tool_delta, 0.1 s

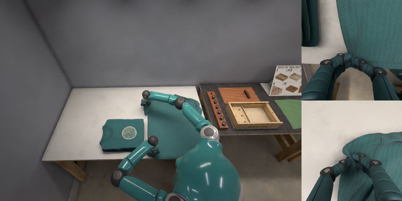R -59 1181 955, -7 96 28, 94 -3 35, 2, tips 0 -7 147, 12 7 149, -12 15 146. L 8 1183 462, 0 100 1, 100 0 2, 2, tips 0 12 146, 12 -8 147, -12 -6 147. Base. Camera 1201, 0 76 65, 100 1 0

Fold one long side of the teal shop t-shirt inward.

R499500504500500500498t500535476i500471483m500473488 L500501504500500500498t500499499i500506499m500500499 B500500500
